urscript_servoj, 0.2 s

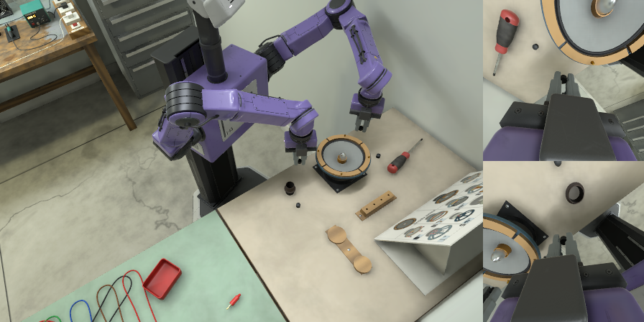R joints 153 5 49 110 -10 -67 129, 382 1 88, 1 0 -100, -77 -64 -1, 13. L joints 134 50 57 106 -31 -103 11, 477 224 112, 0 0 -100, -93 -36 0, 13. Torso joints 609. Base. Camera 743 -567 1000, -45 39 -80, 75 65 -10
servoj([2.6629, 0.0901, 0.8517, 1.9220, -0.1761, -1.1777, 2.2495]) # right
rq_move(220) # right
servoj([2.3317, 0.8652, 0.9914, 1.8497, -0.5466, -1.8004, 0.1855]) # left
rq_move(220) # left
set_torso([0.609])
set_base([0.000, 0.000, 0.0000])

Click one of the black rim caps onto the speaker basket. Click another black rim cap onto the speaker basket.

servoj([2.6821, 0.0313, 0.8698, 1.7861, -0.0569, -1.2954, 2.3449]) # right
rq_move(254) # right
servoj([2.2945, 0.6754, 1.0300, 1.6504, -0.4590, -1.8141, 0.2134]) # left
rq_move(254) # left
set_base([0.000, 0.000, -0.0002])
